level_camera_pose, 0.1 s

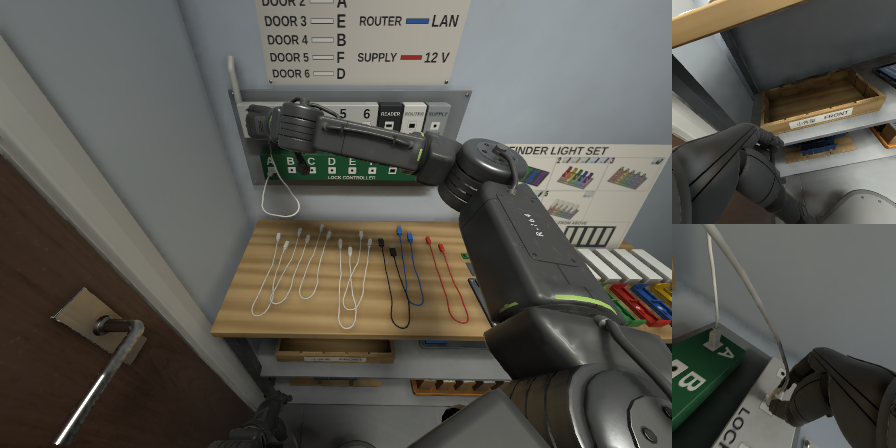R -152 171 556, 1 21 98, -100 0 1, 2, tips 13 29 104, 14 49 105, 5 38 53, -8 35 47, -18 36 42. L -103 664 102, 39 92 -8, 28 -20 -94, 81, tips 13 10 103, 18 -89 104, 3 -90 105, -11 -90 102, -24 -88 86. Base. Head -24 40. Camera 1325, 0 64 77, 100 0 0
R462543389501521598400500501002t500500500i500500500m500500500r500500500l500500500 L474666276539592492528480406081t500500500i500500500m500500500r500500500l500500500 B500500500 E500500

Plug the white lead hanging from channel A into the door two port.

R462543389501521598400500501000t501517494i502483493m500500501r499501501l500499501
